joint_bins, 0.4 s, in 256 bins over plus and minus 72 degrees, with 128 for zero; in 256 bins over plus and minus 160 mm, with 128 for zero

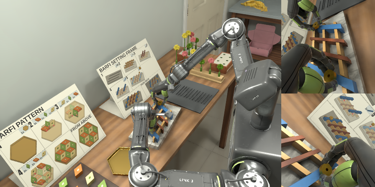R joints -19 147 2 122 82 -22 73, 461 -299 72, 0 0 -100, 100 -6 0, 19, tips 14 29 124, 24 62 125, 6 64 125, -10 43 56, -22 42 51. L joints 93 15 -84 90 97 -60 -7, 444 -100 71, -1 0 -100, -14 99 0, 19, tips 17 -30 124, 23 -63 125, 6 -64 125, -10 -43 56, -22 -42 51. Torso joints 274. Base. Camera 158 746 932, 29 -75 -59, -95 -32 -7

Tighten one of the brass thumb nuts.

116 125 152 128 124 81 178 9 128 128 128 128 128 128 128 128 128 128 128 128 128 128 128 122 117 138 101 152 103 63 11 127 128 128 128 128 128 128 128 128 128 128 128 128 128 128 128 128 128 128
